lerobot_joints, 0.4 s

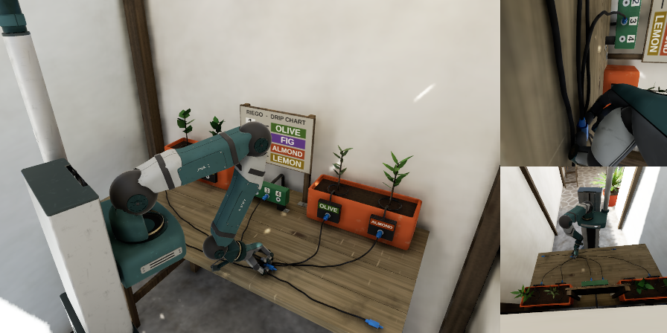R joints 16 70 138 -87 -58, 420 -124 4, 36 -63 -69, 89 45 5, 5, tips 17 33 106, 18 63 108, 6 43 74. Torso joints 739. Base. Camera -192 -739 847, 58 67 -46, 75 -66 -1
{"j1.pos": 16.0, "j2.pos": 70.1, "j3.pos": 138.1, "j4.pos": -86.9, "j5.pos": -57.6, "grip.pos": 5, "thumb_x.pos": 17.1, "thumb_y.pos": 33.1, "thumb_z.pos": 106.4, "index_x.pos": 17.7, "index_y.pos": 62.9, "index_z.pos": 108.0, "middle_x.pos": 6.1, "middle_y.pos": 43.3, "middle_z.pos": 73.8, "t1.pos": 739.0, "forward.pos": 0.0, "left.pos": 0.0, "turn_left.pos": 0.0}

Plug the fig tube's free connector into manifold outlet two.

{"j1.pos": 16.1, "j2.pos": 69.7, "j3.pos": 138.3, "j4.pos": -86.4, "j5.pos": -57.9, "grip.pos": 0, "thumb_x.pos": 19.0, "thumb_y.pos": 42.2, "thumb_z.pos": 102.2, "index_x.pos": 19.7, "index_y.pos": 51.9, "index_z.pos": 102.9, "middle_x.pos": 6.2, "middle_y.pos": 43.4, "middle_z.pos": 69.8, "t1.pos": 738.7, "forward.pos": -0.1, "left.pos": 0.0, "turn_left.pos": 0.0}
